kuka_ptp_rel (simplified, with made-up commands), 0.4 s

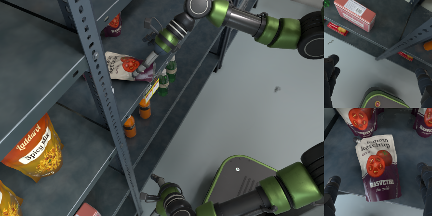R joints -17 6 98 42 -68 73, 608 11 1018, 64 17 -75, 26 -97 0, 126, tips 0 -75 146, 12 74 147, -12 74 147. L joints 46 -15 86 57 -78 38, 389 350 804, 50 6 -86, 34 -93 13, 126, tips 0 75 145, 12 -74 147, -12 -74 147. Torso joints 766. Camera 249 525 1665, 27 -48 -84, -87 -49 0

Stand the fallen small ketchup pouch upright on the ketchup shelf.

R: PTP_REL {A1 -0.17, A2 0.72, A3 -1.00, A4 -0.10, A5 0.44, A6 0.06}
L: PTP_REL {A1 0.07, A2 -0.10, A3 0.09, A4 0.00, A5 -0.05, A6 -0.05}
